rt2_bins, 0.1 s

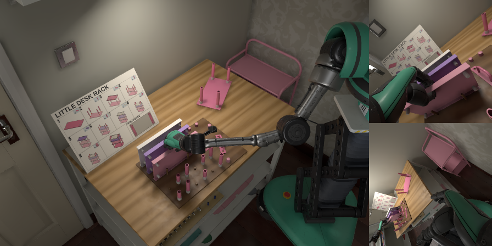R 306 -51 255, -49 86 -13, 64 26 -72, 96, tips 15 -12 123, 21 106 124, 4 106 125, -13 107 122, -28 104 102. L -48 772 127, 15 14 -98, -73 -66 -21, 1, tips 15 -38 124, 24 -54 126, 6 -53 125, -10 -40 65, -21 -39 59. Base. Camera -848 728 1152, 68 0 -74, 0 -100 -1

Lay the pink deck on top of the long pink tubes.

0 128 128 128 128 128 128 0 128 128 128 128 128 128 128 128 128 128 128 128 128 128 128 128 128 128 128 128 128 254 129 126 127 127 129 127 128 130 127 128 128 127 128 128 127 128 128 128
